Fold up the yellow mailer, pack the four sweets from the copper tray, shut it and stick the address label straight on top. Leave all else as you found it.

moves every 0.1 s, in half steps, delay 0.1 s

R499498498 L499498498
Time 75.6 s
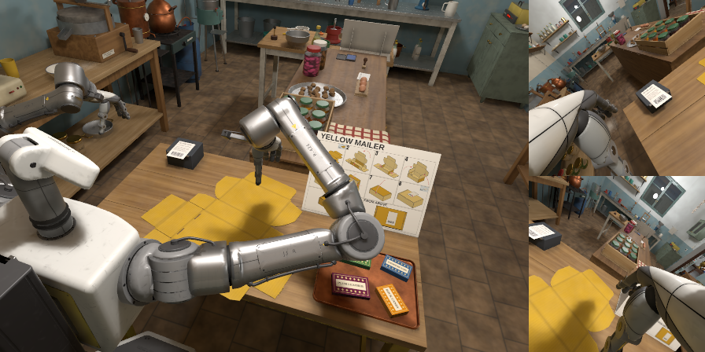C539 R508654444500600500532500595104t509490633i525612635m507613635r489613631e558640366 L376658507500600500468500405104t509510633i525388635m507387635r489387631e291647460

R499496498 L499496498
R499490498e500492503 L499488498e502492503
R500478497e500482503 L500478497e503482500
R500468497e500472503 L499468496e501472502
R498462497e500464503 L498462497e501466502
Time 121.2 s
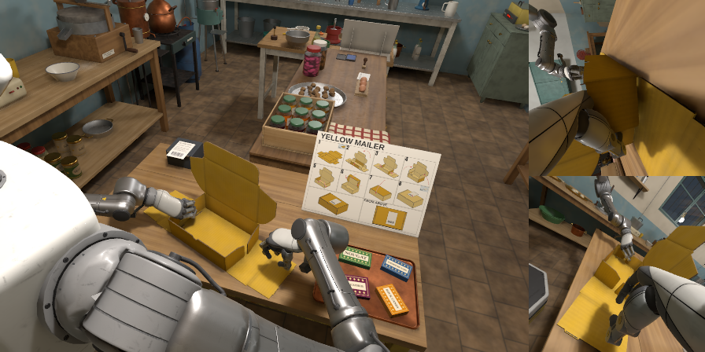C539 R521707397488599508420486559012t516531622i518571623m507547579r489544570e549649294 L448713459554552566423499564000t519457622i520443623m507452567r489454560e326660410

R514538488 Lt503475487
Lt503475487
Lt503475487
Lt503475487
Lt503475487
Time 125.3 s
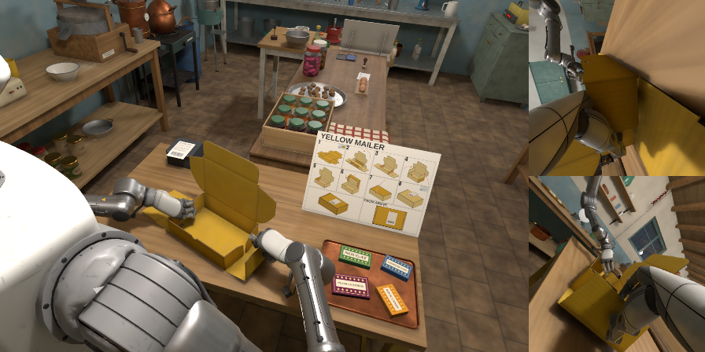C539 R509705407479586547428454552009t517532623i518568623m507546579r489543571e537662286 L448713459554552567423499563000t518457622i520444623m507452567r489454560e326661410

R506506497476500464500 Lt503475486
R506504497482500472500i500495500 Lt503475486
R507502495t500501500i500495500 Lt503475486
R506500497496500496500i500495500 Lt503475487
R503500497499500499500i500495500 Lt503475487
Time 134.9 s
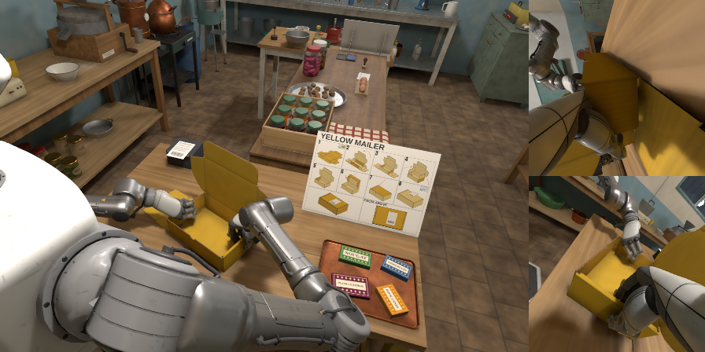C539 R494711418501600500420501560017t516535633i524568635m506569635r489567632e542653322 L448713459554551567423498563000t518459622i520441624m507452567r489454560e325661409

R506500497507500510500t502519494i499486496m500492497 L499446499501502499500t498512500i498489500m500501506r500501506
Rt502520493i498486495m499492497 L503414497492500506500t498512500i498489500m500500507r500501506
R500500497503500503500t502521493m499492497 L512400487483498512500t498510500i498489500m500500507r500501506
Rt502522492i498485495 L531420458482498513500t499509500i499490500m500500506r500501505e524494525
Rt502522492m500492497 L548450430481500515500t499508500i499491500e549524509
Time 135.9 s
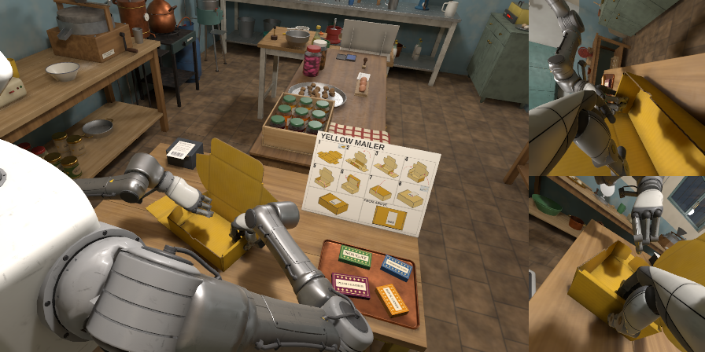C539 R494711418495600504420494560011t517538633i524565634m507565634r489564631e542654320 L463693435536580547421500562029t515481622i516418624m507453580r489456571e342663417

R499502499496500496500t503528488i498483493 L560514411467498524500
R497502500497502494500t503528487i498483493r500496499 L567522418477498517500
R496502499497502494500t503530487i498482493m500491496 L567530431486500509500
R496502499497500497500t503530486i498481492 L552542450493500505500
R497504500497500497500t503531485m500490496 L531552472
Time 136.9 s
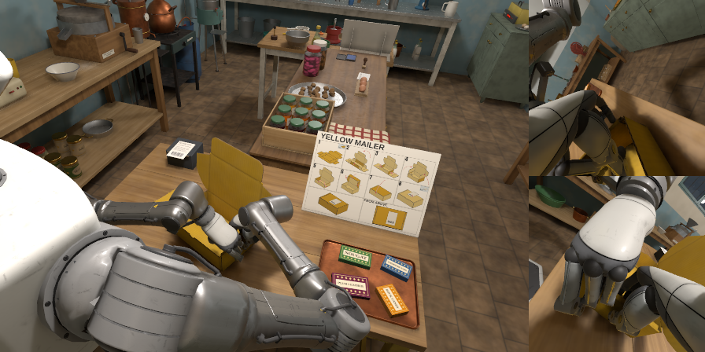C539 R494712418503600498420504560003t517541632i526561634m507561633r489560630e541653324 L485710407518595525420500560029t515481622i516418624m507453579r489456571e372673411

R499516499497500497500t502530485i498482492 L494520500m499500503
R499514499497500497500t502530485 Lm499500504
R499514499t504531485i499483493r500497499
Rt504531485i498483493
Rt504531485 Lm500499506
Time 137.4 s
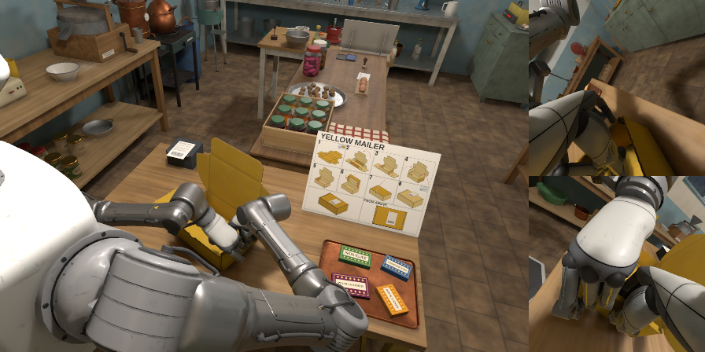C539 R494712418505600497420506560003t517541632i525561634m507561633r489560630e541652325 L485710407519595525420500560029t515481622i516418624m506453575r489456571e372673411

Rt504531484m499493497 L493516502
Rt504531484 Lm500499507
Rt502521491i499489495m500495498r500498499 L493516502499500499500m501499508
R499510499t500505498i500497499m500499499r500499500 L494516500497500494500m501499509
R499508499t500499500i500501500m501500500r500501500 L494518500494500492500
R499504499 L494520500493500490500m499500510
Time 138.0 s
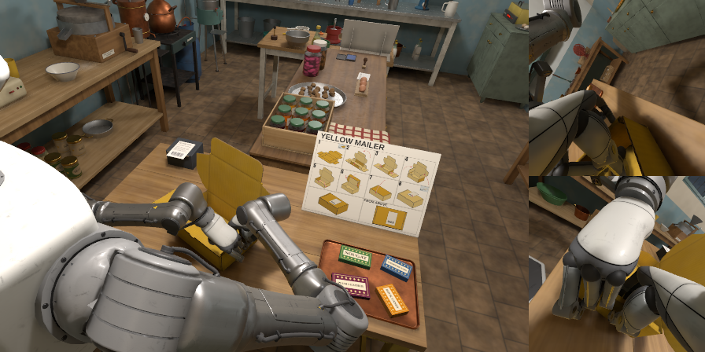C539 R494712418505600496420507560005t517540632i524561634m506561633r489560630e541652325 L486710407522595523420504560030t515481622i516418624m507452576r489456571e371673410

R500500497 L494520500491500492500m499500511
Rt499499501i500503501m499504502r500503501
Rt500504500i500499500m499502501r500500501 L494522500m500499512
Rt501511497i500495499m499499500 Lm500499512
Rt501513496i499493498m500497499 Lm500499513
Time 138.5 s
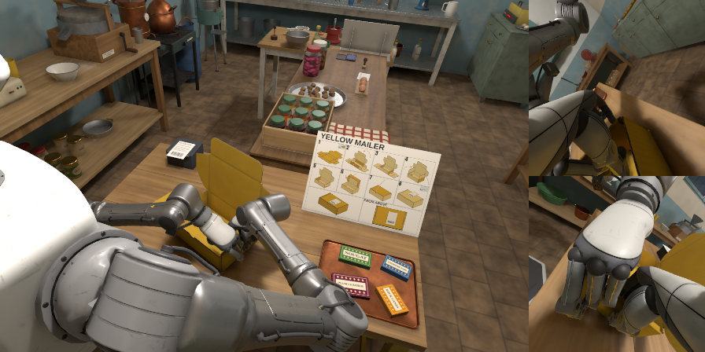C539 R494712418506600496420507560008t517539633i524564635m506564634r489562631e541653325 L486710407527594519421511560029t515481622i516418624m507453577r489456571e368673410

R499498501t500509497i499496498 Lm499499513
Rt500507498i499496499r500498500 L494522500m499499511
Rt501517494i499490497m500495499 L494498500503500506500t500497500i500504500m500499504
Rt503530486i498483493m500492497r500495498 L493464502506500511500t501493500i501507500m500498502
Rt504533483i498482492m500491496r500494497 L480436519505500510500t501490500i501510500
Rt504533483i498481492m499490496 L455424543502500510500t501495500i501505500
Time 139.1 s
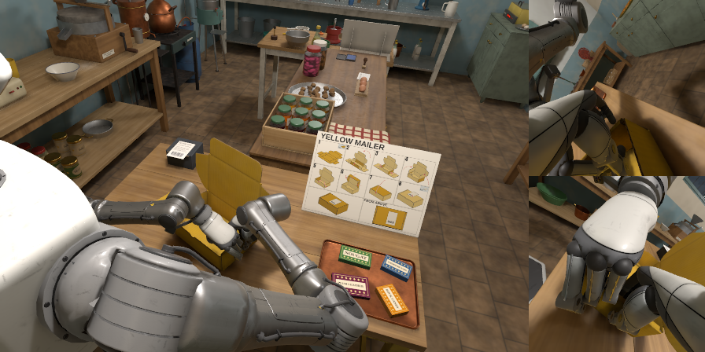C539 R494712418505600496420507560004t517541633i524562634m507562634r489561631e541653325 L485707407523595521420507560024t515478622i517421624m507453582r489456571e369672412

Rt503533484 L430446564496502507500t501496500i501505500e453456554
Rt503533484 L414476581490502505500t500499499i500502499e427456544
Rt504533483 L406494593487500502500t500492498i501509497m500500498r500500499e414452537
Rt504533483r500495498 L406500596486500501500t500499500i500501500m500501500r500501501e415448533
Rt504533483 L406502593485502502500t500496499i500504499m500500499r501500500e423446530
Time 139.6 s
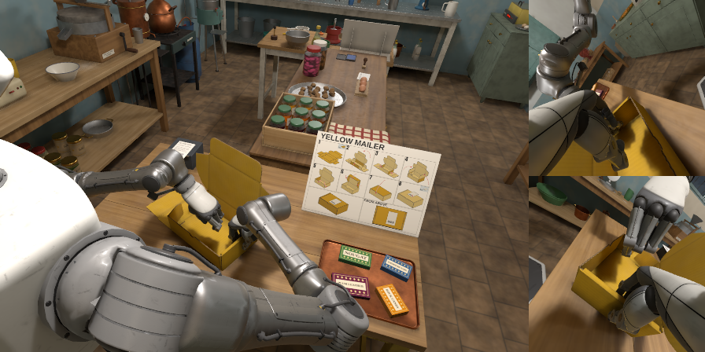C539 R494712418505600496420507560003t517542633i526562635m506561635r488560631e541653325 L467696426518597516420505560012t516470621i518430623m507453580r489456571e354661424

Rt504533483 L407500591485502502500t499502501i499497501m500500501r500500501e436448525
Rt504533483 L407500591486500503500
Rt504533483 L409504590486500503500
Rt504533483i495481491 L412508590486502506500
Rt504533483 L412510590488502508500
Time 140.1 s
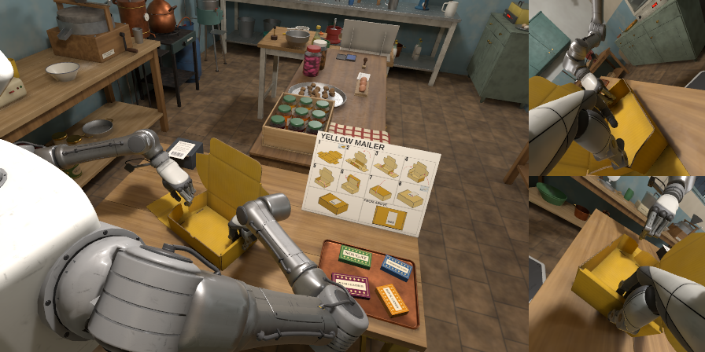C539 R494712418505600496420507560003t517542633i526562635m506561635r488560631e541653325 L441697451517598502421513560012t516469622i518429623m507453580r489456571e336647430

Rt504533483 L416524585489502509500
Rt503533483 L420544578490502507500
Rt503533483m500491495 L432572562495500506500
Rt503533483 L445596542
Rt503533483 L467576521500500503500
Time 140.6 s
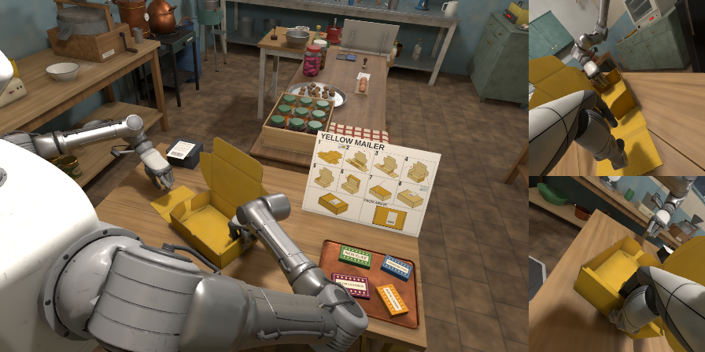C539 R494712418505600496420507560003t517542633i521562634m506561634r488559631e541653325 L418707473513599491421515559012t516469622i518429623m507453580r489456571e336643433

Rt503533483 L487532505
Rt503533483
Rt502533483
Rt502533483r501497499
Rt502532483
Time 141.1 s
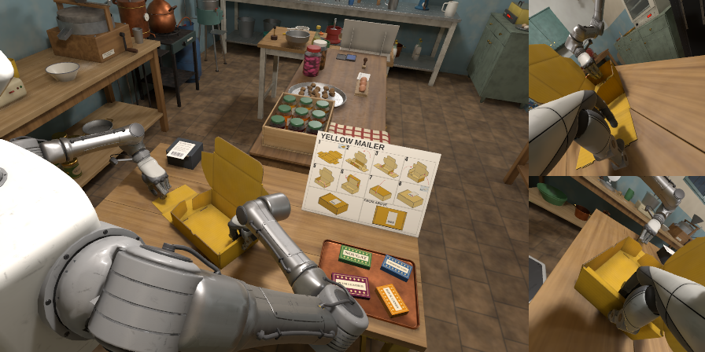C539 R494712418505600496420507560003t517542633i521562634m506561634r488559631e541653325 L414717476512599491421515559012t516469622i518429623m507453580r489456571e340646433

Rt502532483
R501500496t502532483r500497499
Rt502532483
Rt501532483
Rt501532484
Rt501532484i501480491
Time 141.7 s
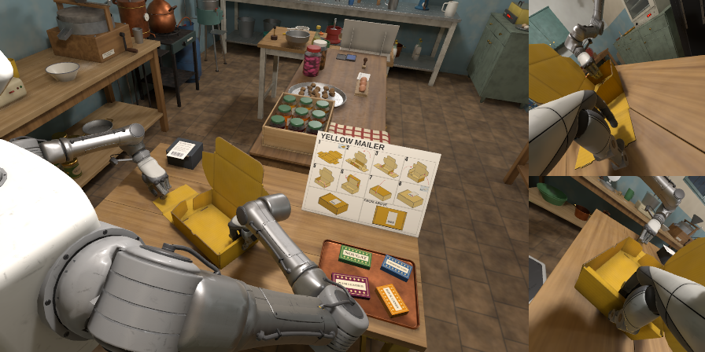C539 R494712418505600496420507560003t517542633i521562634m506561634r489559631e541653325 L414717476511599491421514559012t516469622i518429623m507453580r489456571e340646433

Rt501532484
R500498497t501532483
R501498496t501532484i496482492
R504498498500494500500t501532483r500496498
R504498501500488500500t501532483m500490495 L500498497
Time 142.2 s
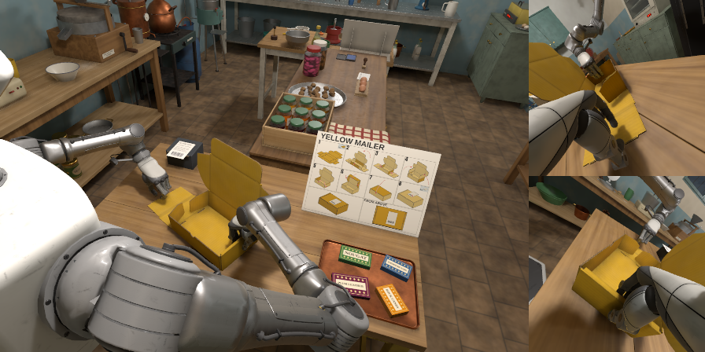C539 R494712418505600496420507560003t517542633i525562635m506561634r489560631e541653324 L414718476511599491421514559012t516469622i518429623m507453580r489456571e340646433

R507498504500484500500t501532483i497481491
R507498504500484500500t501532483
R506498503500486500500t501532484i499480491r500497499
R504496501500490500500t500531484i500479491
R501496499500494500500t500531484i498479491
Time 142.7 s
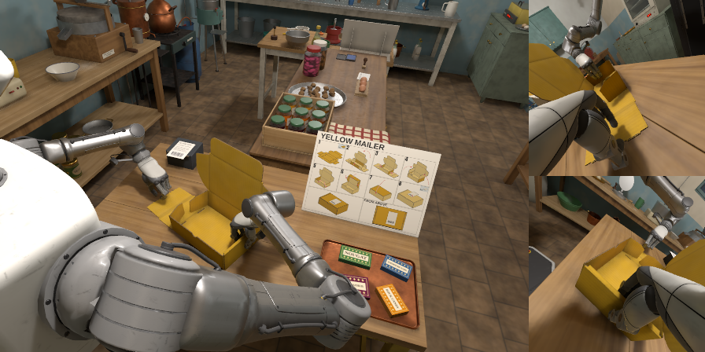C539 R496712419506600497413507548003t517542633i526563635m507561634r489559631e542650328 L414718476511599491421514559012t516469622i518429623m507453580r489456571e340646433

Rt501532483i495483492r500495498
Rt501533483i495485493
Rt501533483i497483492
Rt501533483 L498498496
R501500499t501533483 L488502475500490500500
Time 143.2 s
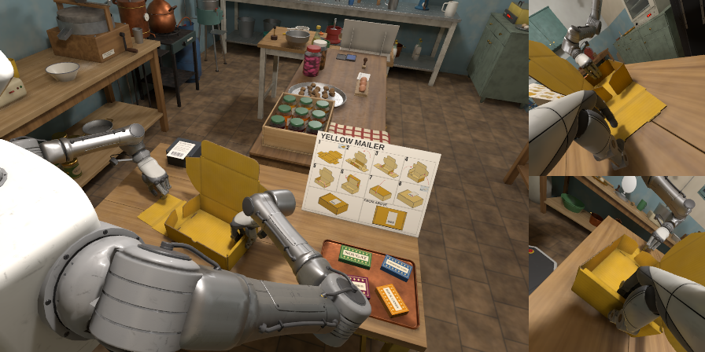C539 R496712419506600497412507547003t517542633i525562634m507561634r489560631e543649329 L414718476511599491421514559012t516469622i518429623m507453580r489456571e340646433

R500504497t501533483 L473506450500478500500
R498504496t501533483 L473512450500480500500
R498506496t501533483r500496499 L485520467
Rt501533483 L504518481
Rt501533483 L518508487
